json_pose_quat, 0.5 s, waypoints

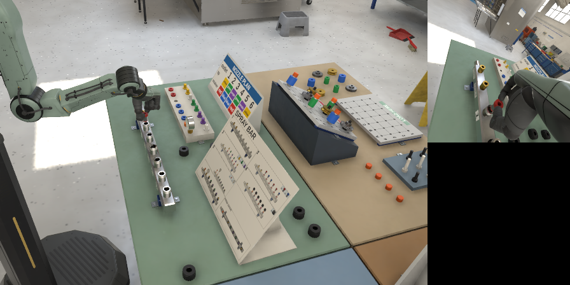R 426 -168 134, 2 1 -100, 92 38 2, 7, tips 23 37 128, 24 73 130, 8 54 75, -14 51 67. Base. Camera -339 -1176 977, 60 52 -61, 67 -74 3
{"arm": {"position": [0.426, -0.168, 0.134], "rotation": [0.002, 0.557, 0.831, 0.010], "gripper": 0.007, "thumb": [0.023, 0.037, 0.128], "index": [0.024, 0.073, 0.130], "middle": [0.008, 0.054, 0.075], "ring": [-0.014, 0.051, 0.067]}, "base": [0.000, 0.000, 0.000]}

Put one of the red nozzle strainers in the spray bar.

{"arm": {"position": [0.427, -0.168, 0.110], "rotation": [0.003, 0.557, 0.831, 0.010], "gripper": 0.000, "thumb": [0.023, 0.043, 0.126], "index": [0.025, 0.067, 0.127]}}
